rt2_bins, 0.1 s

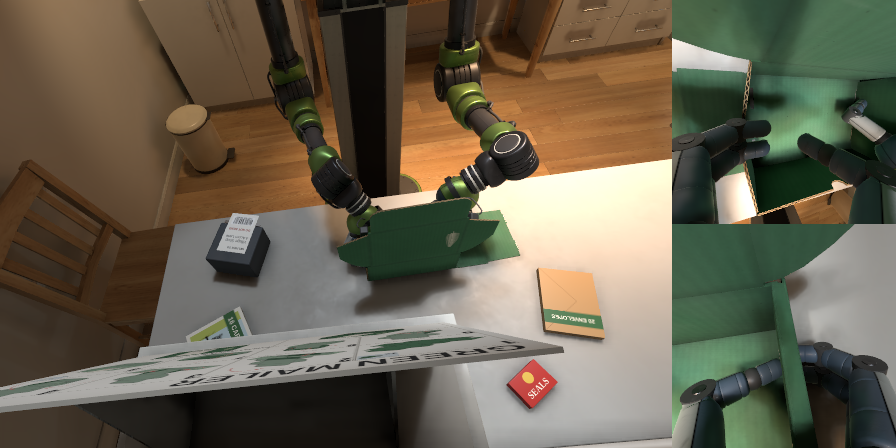R 567 -49 11, 61 -4 -79, -1 -100 4, 5, tips 0 -9 125, 12 13 130, -12 14 130. L 522 125 68, 21 -30 -93, -1 -95 30, 25, tips 0 22 129, 12 -21 130, -12 -21 131. Base. Camera 965 -42 806, -55 -9 -83, 3 99 -12

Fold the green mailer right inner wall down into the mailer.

0 129 128 132 125 133 124 255 128 128 128 128 128 128 128 128 128 128 128 130 129 128 128 198 128 128 128 128 128 128 128 128 128 128 128 128
